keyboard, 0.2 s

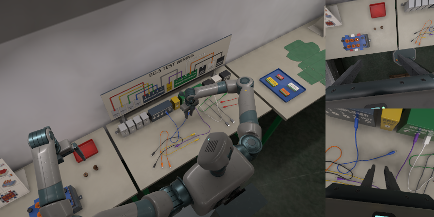R 139 1421 926, 1 100 1, 82 -1 57, 32. L -464 971 375, 0 100 0, 85 0 53, 128. Base. Camera 1513, -3 82 57, 100 4 0

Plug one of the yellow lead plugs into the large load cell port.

R> a17 s44 q1 z3
